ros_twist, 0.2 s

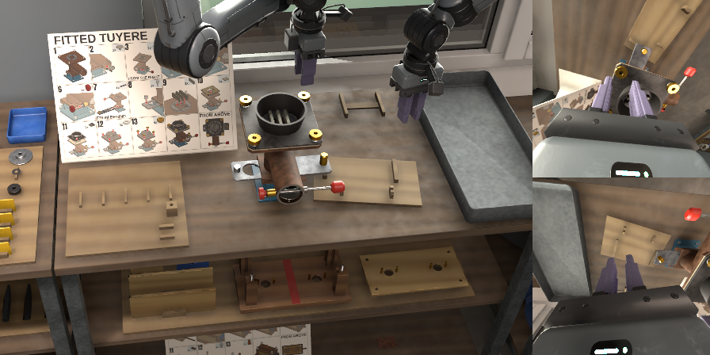R 98 -271 1035, 0 0 -100, -24 97 0, 19. L 233 -69 1059, 1 -1 -100, -99 -12 -1, 32. Base. Camera -1114 289 2075, 71 -15 -69, -17 -98 4

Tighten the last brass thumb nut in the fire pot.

right_twist: {linear: {x: 0.002, y: -0.002, z: -0.001}, angular: {x: 0.00, y: 0.00, z: 0.00}}
right_gripper: {position: 0.055}
left_twist: {linear: {x: -0.042, y: 0.104, z: 0.089}, angular: {x: -0.01, y: 0.02, z: 0.51}}
left_gripper: {position: 0.045}
cmd_vel: {linear: {x: 0.000, y: 0.000}, angular: {z: 0.00}}
